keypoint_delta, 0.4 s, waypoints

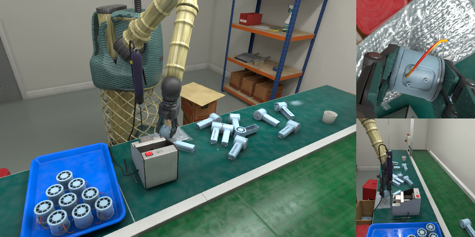R -38 612 897, -9 99 8, 92 11 -39, 51. Camera 672, 1 52 85, 100 -2 0

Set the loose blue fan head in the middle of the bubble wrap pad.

R488504475531494543521485568
